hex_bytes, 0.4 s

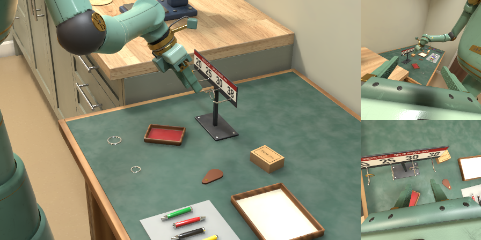R 28 707 1321, 52 85 -1, 39 -25 -89, 48. L -428 522 1650, 78 7 -62, -63 2 -78, 110. Camera 874, 0 52 85, 100 0 0

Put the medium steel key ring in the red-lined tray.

81D7E882181C7CF7E4906800800800800800800000
